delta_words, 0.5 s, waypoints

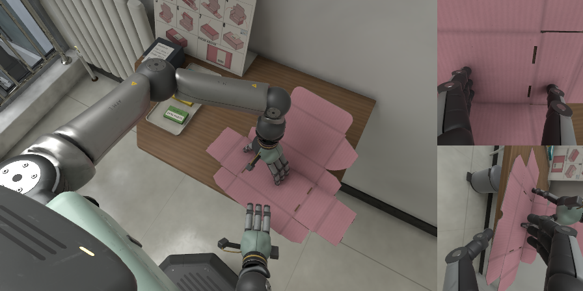R 61 862 212, 11 57 81, 8 -82 56, 60, tips 0 -39 145, 23 38 147, 0 38 147, -23 38 147. L 97 896 404, 0 100 -1, -73 0 68, 126, tips 0 76 145, 23 -74 146, 0 -74 146, -23 -74 146. Base. Camera 913, -5 88 47, 100 6 0

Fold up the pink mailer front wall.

R right 25 down 25 away 22 ccw 3 open 1i500500501m500500501r500500501 L left 1 down 7 tipaway 1t500500500i500502501m500502501r500501500 B500500500
